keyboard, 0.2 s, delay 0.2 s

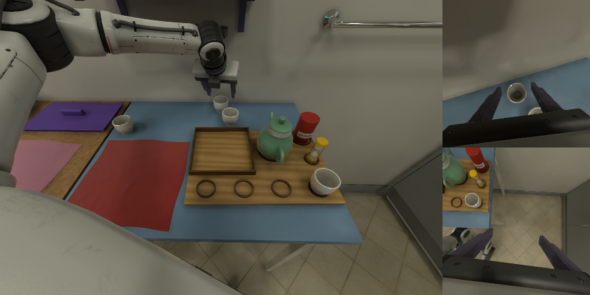R 441 228 80, 3 97 24, 99 0 -12, 128. L 0 327 581, 10 81 57, 98 0 -18, 81. Base. Camera 1187, 0 74 68, 100 0 0

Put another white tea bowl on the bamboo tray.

L> f9
